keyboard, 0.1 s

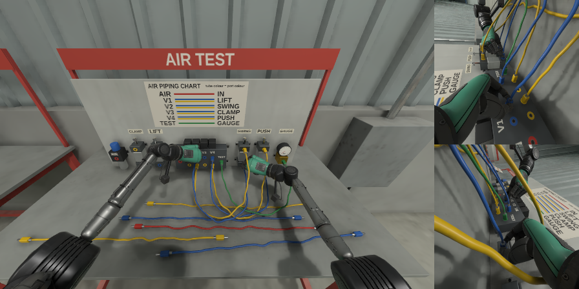R 136 487 553, -29 58 76, -89 -46 2, 1, tips 16 36 124, 17 58 125, 6 45 63, -10 43 56, -22 42 51. L -103 439 549, -1 70 72, -100 0 -2, 1, tips 14 -35 124, 16 -57 126, 6 -45 63, -10 -43 56, -22 -42 51. Base. Head 0 30. Camera 1396, 0 54 84, 100 0 0

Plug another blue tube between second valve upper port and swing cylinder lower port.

R> w1 x1 L> d1 w2 x1
